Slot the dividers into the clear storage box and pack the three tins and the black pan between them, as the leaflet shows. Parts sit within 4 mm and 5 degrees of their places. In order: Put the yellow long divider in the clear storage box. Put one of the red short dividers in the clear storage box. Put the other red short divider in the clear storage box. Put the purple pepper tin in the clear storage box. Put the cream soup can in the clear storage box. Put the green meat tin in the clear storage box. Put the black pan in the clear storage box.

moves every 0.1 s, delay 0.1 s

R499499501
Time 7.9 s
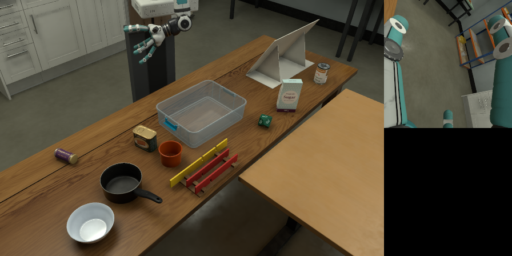C540 R434679614408531475474503597158t500410647i585472647m553573647r447573647l415472647e476564663

R499502501
R499509501e500510499
R499517500e499517500
R498519501e499520502
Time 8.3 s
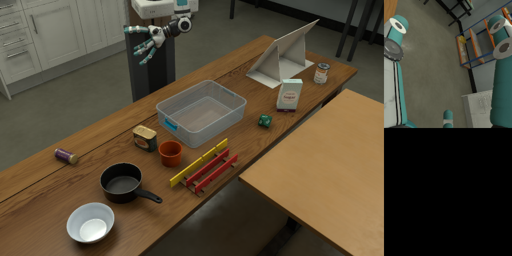C540 R435682614408531475474502597158t500410647i585472647m553573647r447573647l415472647e477566662

R498515501e499516502
R499508501
hold
hold
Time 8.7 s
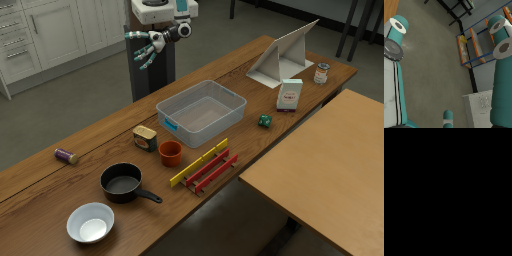C540 R434687614408531475474502597158t500410647i585472647m553573647r447573647l415472647e476572663

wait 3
Ri503499499l497499499
Ri512496494l488496494
Ri519494489l481494489
Ri516495490l484495490
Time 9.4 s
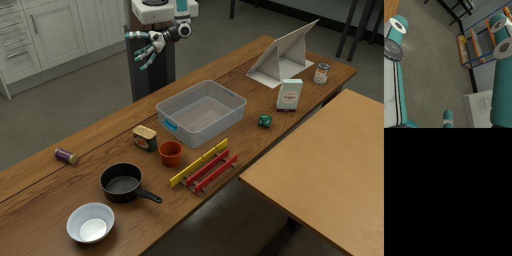C540 R434687614408531475474502597158t500410647i589471645m553573647r447573647l411471645e476572663

Ri513496491l487496491
Ri510497492l490497492
Ri508497493l492497493
hold
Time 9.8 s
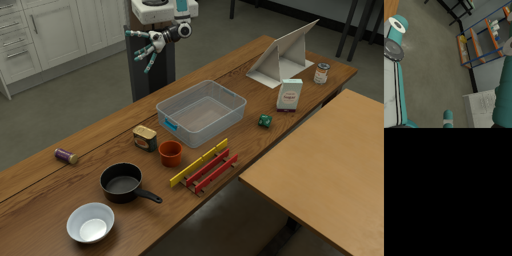C540 R434687614408531475474502597158t500410647i608465633m553573647r447573647l392465633e476572663

Rt500501500m499499500r501499500
R500497502499503497500t500504500i501500499m497496500r503496500l499500499
R502494504498507492500t500508500m496494500r504494500
R505490506497512488500t500510500m495493500r505493500
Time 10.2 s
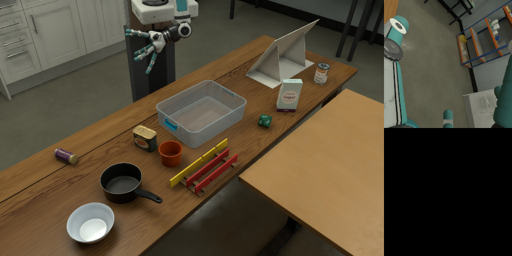C540 R435687614408532476476503597158t500412647i613463629m551571647r449571647l387463629e476572663

R508488507497515485500t500510500m494492500r506492500
R513487506497517482500t500508500m494492500r506492500
R517486505496518480500t500506500m494491500r506491500
R523485502496518479500t500505500m494491500r506491500
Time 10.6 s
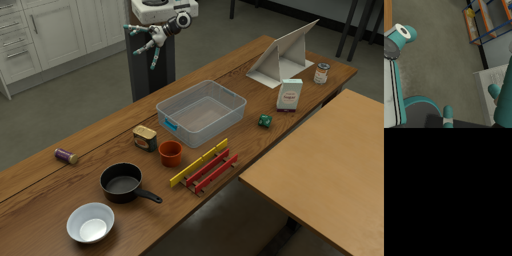C540 R439683618414550492497510599135t500425647i613463629m544561647r456561647l387463629e471564671

R527484500495516477500t500506500m494491500r506491500
R532481496494514476500t500507500m493491500r507491500
R535478494493513475500t500507500m493491500r507491500
R537474491493511475500t500508500m497497500r503497500
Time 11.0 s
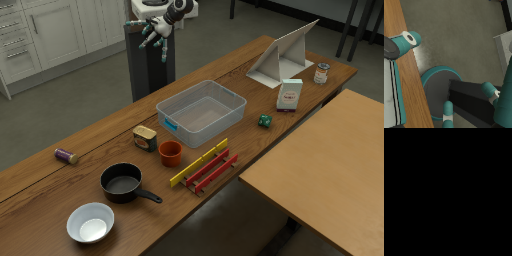C540 R451677618435575506524514596112t500432647i613463629m537550647r463550647l387463629e465558682

R538470489493510475500t500508500m497497500r503497500
R539465486491508474500t500508500m498497500r502497500
R539461485490507474500t500499500m499499500r501499500
R536460486491506476500t500510499i498501502m492489498r508489498l502501502
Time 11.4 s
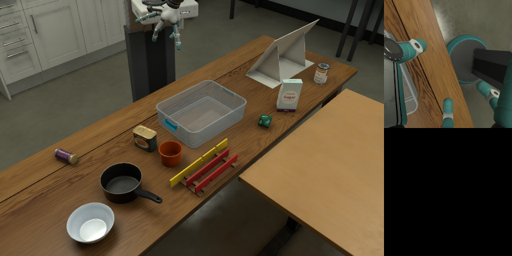C540 R469665613467594503543512590097t500442647i613463629m532545647r468545647l387463629e459553693

R532462487492505479500t500502500i500500501m499498500r501498500l500500501
R524469490494503483500
R517477493496502488500t500499500
R509487496498502493500t500501500
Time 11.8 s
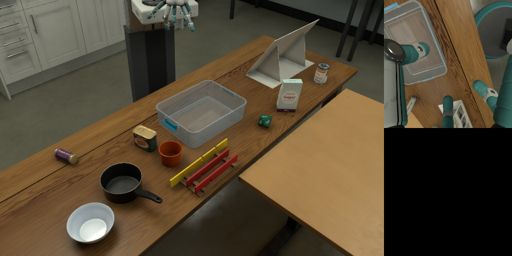C540 R484650607497600493552507585087t500446647i613464629m530541647r470541647l387464629e456551702

R503495499499501497500
hold
hold
hold
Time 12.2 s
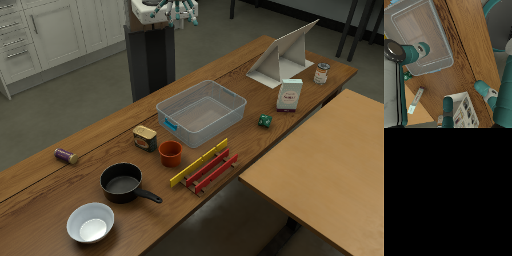C540 R487647606503600491553506584089t500447647i613464629m531542647r469542647l388464629e455551703

hold
hold
R498499501
hold
R498499501
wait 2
R505506500497506498500t500503500m498497500r502497500
R512514499494513495500t500507500m496495500r504495500
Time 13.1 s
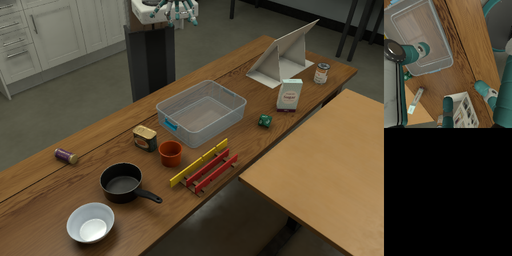C540 R486647606503600491553506584089t500447647i613464629m531542647r469542647l388464629e455551703

R519522499491519492500t500509500m494492500r506492500
R523527498489524490500t500511500m493491500r507491500
R527532497490528487500t500511500m493490500r507490500
R530535496491531484500t500511500m493490500r507490500
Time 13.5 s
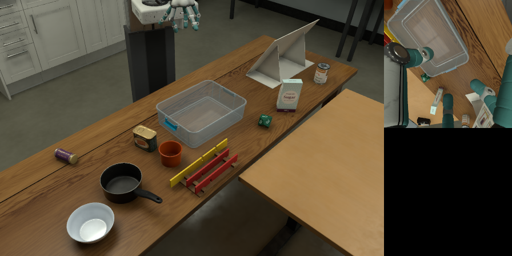C540 R494655605509597478574508567071t500456647i612464629m525535647r475535647l388464629e455551705

R532537496494532482500t500511500m493491500r507491500
R533538496497532481500t500511499m493491499r507491499
R534538495500532481500t500506499m496495499r504495499
R534538495504532481500t500505500m497496500r503496500
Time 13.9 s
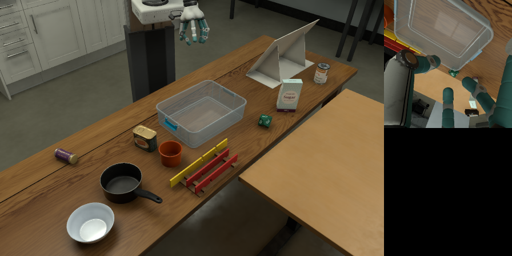C540 R508671603518592464596491526043t500471647i612464629m517524647r483524647l388464629e460552698

R534538495507532482500t500506498i499500501m497495498r503495498l501500501
R534538495509532484500t500500501i500500499m500499500r500499500l500500499
R534538495510531485500t500501500m499499500r501499500
R534537495511532485500t500507497i498501502m496494497r504494497l502501502
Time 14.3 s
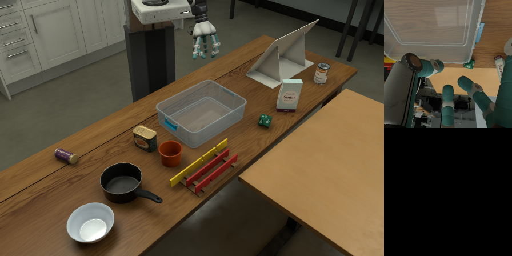C540 R523687600523590462592467478031t500477646i612464630m514519646r486519646l388464630e471558684

R533537495511532485500t500501500i501500499m500500501r500500501l499500499
R532536495511531487500m501501501r499501501
R529532496510528489500t500496502
R525527496509525490500
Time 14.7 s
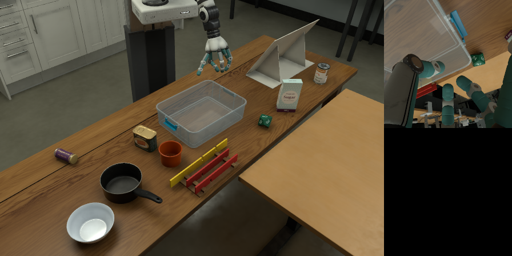C540 R538703598524591466563459435028t500478646i612464630m513518646r487518646l388464630e483568672

R519520498507519492500
R512514499505513495500
R506507500502507497500
R501502500
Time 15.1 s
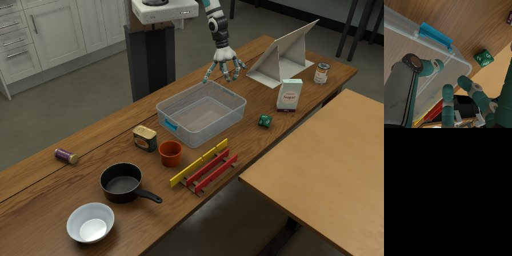C540 R547713597524592469537462415031t500476647i612464629m514519647r486519647l388464629e491576667

hold
hold
R499499500500500500500
hold
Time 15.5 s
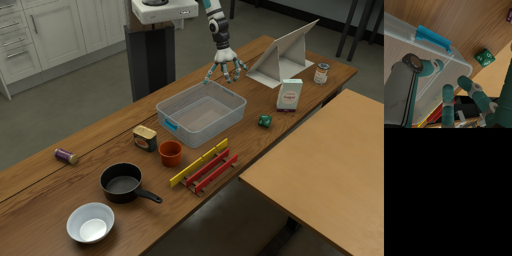C540 R547714597525592469534462414031t500476647i612464629m514519647r486519647l388464629e491577666

R499499501 B501499500
B503495502
B505489504
B509482506
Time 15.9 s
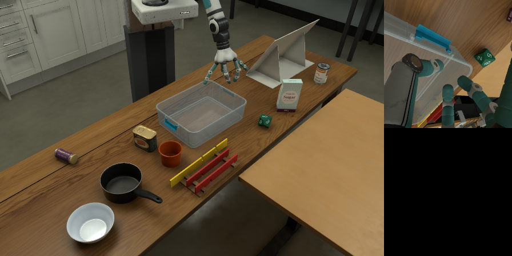C540 R547714596525592469535462414031t500476647i612464629m514519647r486519647l388464629e491577665

B512477508
B515471511
B518466513
B520461514
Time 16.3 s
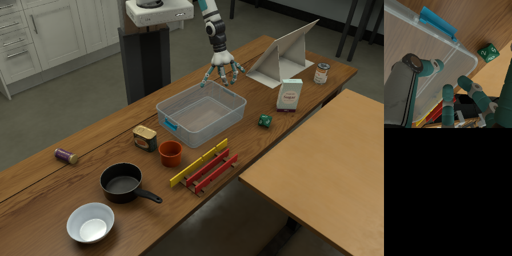C540 R543714590526592470537462415031t500476647i612464629m514519647r486519647l388464629e486577658

B523456516
B525452518
B528448519
B529445520
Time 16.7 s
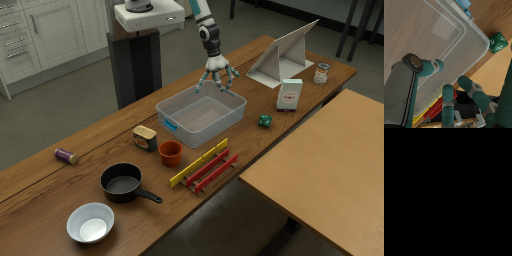C540 R536714578527592471541462417031t500476647i612464629m514519647r486519647l388464629e476577644

B531442522
B532439523
B534437523
B534435523
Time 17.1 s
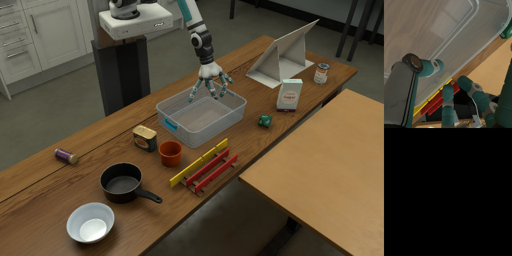C540 R528714562529592473546462420031t500476647i612464629m514519647r486519647l388464629e464577625

B535434524
B535434525
B535435524
B535435524
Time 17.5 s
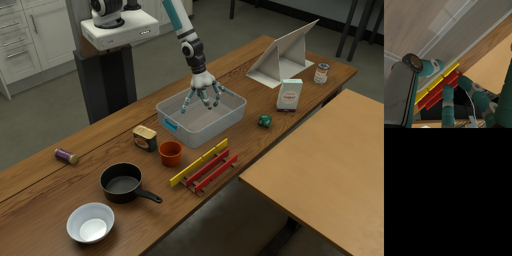C540 R520714543531592475552462424031t500476647i612464629m514519647r486519647l388464629e452577602

B534436524
B533438523
B532440522
B531443521
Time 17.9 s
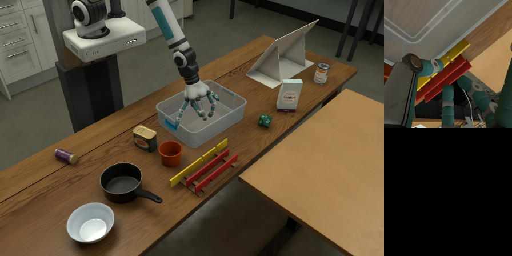C540 R514714525532592477557462427031t500476647i612464629m514519647r486519647l388464629e442577578

B529446520
B526450518
B524454517
B522458515
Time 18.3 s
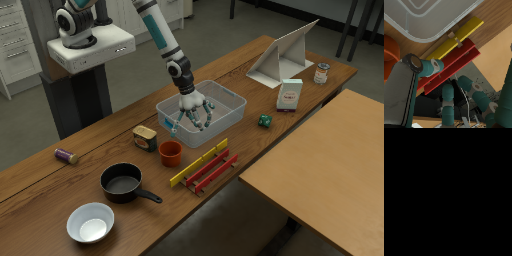C540 R510714509534592479561462431031t500476647i612464629m514519647r486519647l388464629e435577558

B519463514
B516469512
B513474509
B511479507
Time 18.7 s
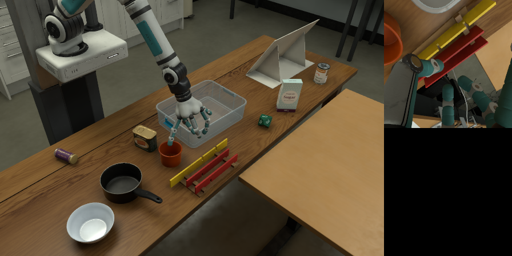C540 R508714498534592481564462433031t500476647i612464629m514519647r486519647l388464629e431577543

B508485506
B504491503
hold
hold
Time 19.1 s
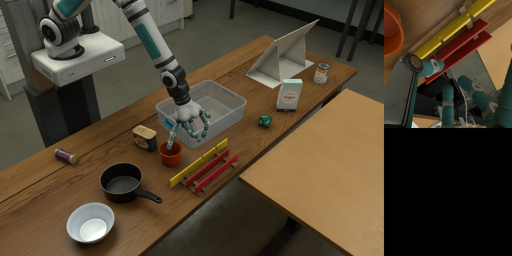C540 R507714494535592481565462434031t500476647i612464629m514519647r486519647l388464629e429577537

hold
hold
hold
hold
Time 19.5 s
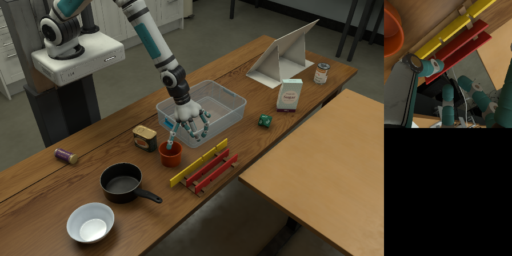C540 R507714495535592481565462434031t500476647i612464629m514519647r486519647l388464629e429577537

hold
R497507497501500502500
R496515493502501504500
R495522491504501506500
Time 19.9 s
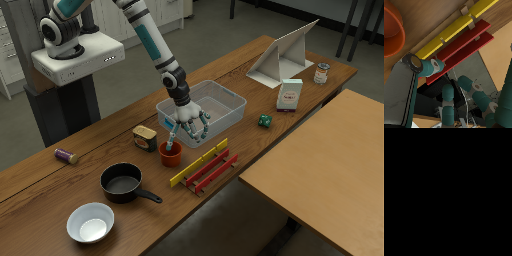C540 R507716494533593482565464434031t500476647i612464629m514519647r486519647l388464629e429578536

R495522490504501506500
R495519492503501506500
R496512494503501505500
R498506497
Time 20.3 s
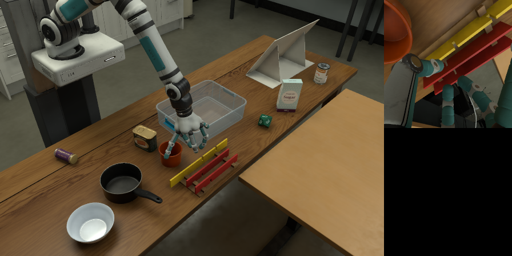C540 R505725490524596486567473431031t500476647i612464629m514519647r486519647l388464629e434585532

hold
hold
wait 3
R499498500
hold
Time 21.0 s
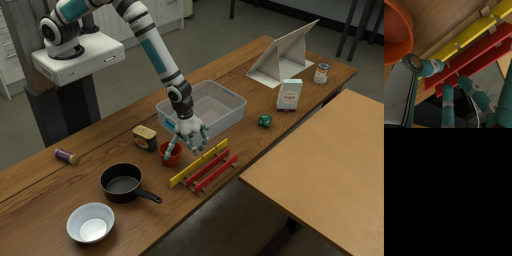C540 R505726490523597487567475430031t500476647i612464629m514519647r486519647l388464629e435587531

hold
hold
R502505500502500504500
R505511500504499507500
R508517500506499510500
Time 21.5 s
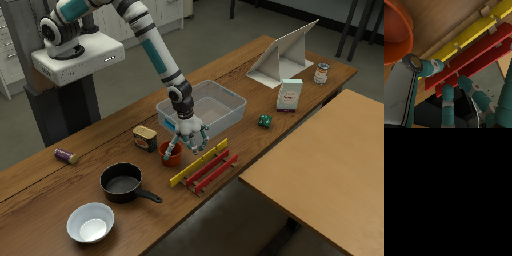C540 R505727490521597488568477430031t500476647i612464629m514519647r486519647l388464629e435588530

R509520500507499512500
R508522500506499512500
R507522500505499509500
R503520500503500505500
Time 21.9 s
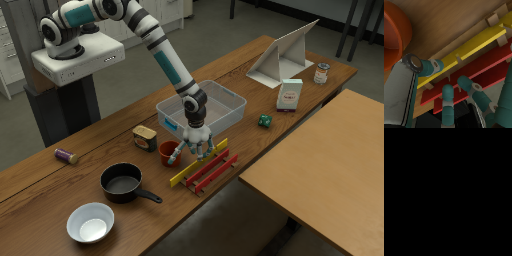C540 R509736490504600497571495430031t500476647i612464629m514519647r486519647l388464629e443601528

R500517500
R499510500
R499503500
hold
